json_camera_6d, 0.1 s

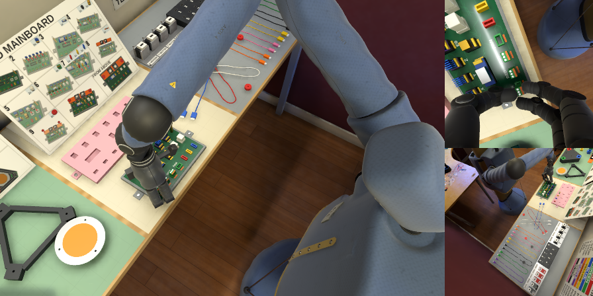R -182 115 913, 0 53 85, 53 72 -45, 1, tips 0 -14 158, 15 14 161, -15 6 158. Base. Camera 1618, 3 -52 -85
{"arm": {"position": [-0.182, 0.115, 0.913], "rotation": [0.849, -0.449, 0.278, 0.528, 0.718, -0.453], "gripper": 0.001, "thumb": [0.000, -0.014, 0.158], "index": [0.015, 0.014, 0.161], "middle": [-0.015, 0.006, 0.158]}, "base": [0.000, 0.000, 0.000]}

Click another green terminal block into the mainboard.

{"arm": {"position": [-0.181, 0.116, 0.915], "rotation": [0.841, -0.460, 0.283, 0.541, 0.712, -0.449], "gripper": 0.000, "thumb": [0.000, -0.010, 0.155], "index": [0.015, 0.006, 0.157], "middle": [-0.015, 0.006, 0.158]}, "base": [0.000, 0.000, 0.000]}
